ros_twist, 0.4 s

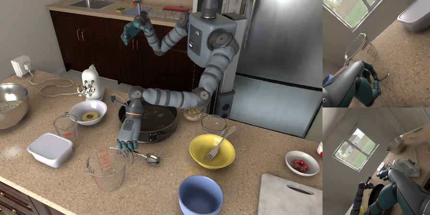R 390 -83 308, -6 99 -10, 99 4 -16, 96, tips 15 -12 123, 21 106 124, 4 106 125, -13 107 122, -28 104 102. L 570 363 19, -5 4 -100, -65 -76 0, 0, tips 18 -39 104, 21 -53 107, 7 -44 67, -10 -41 59, -21 -41 53. Camera 669 989 688, -28 -75 -60, -94 35 0

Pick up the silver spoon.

right_twist: {linear: {x: -0.001, y: 0.001, z: 0.000}, angular: {x: 0.00, y: 0.00, z: 0.00}}
right_gripper: {position: 0.096}
right_thumb: {thumb_x: 0.000, thumb_y: 0.000, thumb_z: 0.000}
right_index: {index_x: 0.000, index_y: 0.000, index_z: 0.000}
right_middle: {middle_x: 0.000, middle_y: 0.000, middle_z: 0.000}
right_ring: {ring_x: 0.000, ring_y: 0.000, ring_z: 0.000}
right_little: {little_x: 0.000, little_y: 0.000, little_z: 0.000}
left_twist: {linear: {x: 0.000, y: 0.001, z: 0.113}, angular: {x: 0.00, y: 0.00, z: 0.00}}
left_gripper: {position: 0.000}
left_thumb: {thumb_x: -0.003, thumb_y: 0.009, thumb_z: 0.006}
left_index: {index_x: -0.005, index_y: -0.009, index_z: 0.009}
left_middle: {middle_x: 0.000, middle_y: 0.001, middle_z: 0.008}
left_ring: {ring_x: 0.000, ring_y: 0.000, ring_z: 0.007}
left_little: {little_x: -0.001, little_y: 0.001, little_z: 0.006}
